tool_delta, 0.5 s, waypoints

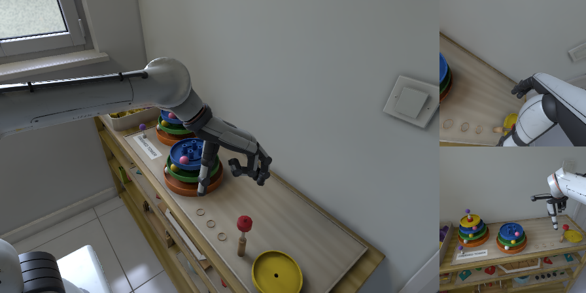R 38 464 457, 5 97 -24, 94 3 34, 132, tips 21 -10 177, 34 143 178, 9 143 178, -14 57 94, -30 56 84. Base. Camera 663, 1 61 79, 100 -2 0

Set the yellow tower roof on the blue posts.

R371546536489514439501t500500500i500500500m500500500r500500499l500500500 B500500500
